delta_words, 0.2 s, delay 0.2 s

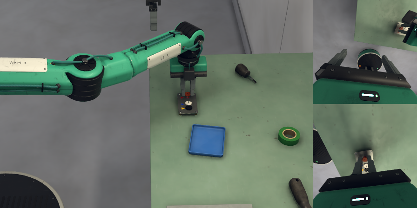R 87 1051 1291, 1 100 0, 100 -1 3, 16. L -20 883 1471, 0 100 0, 2 0 -100, 110. Camera 1935, -1 65 76, 100 1 0

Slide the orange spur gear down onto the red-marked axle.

R right 1 down 3 near 2 close 16 L right 0 tipaway 0
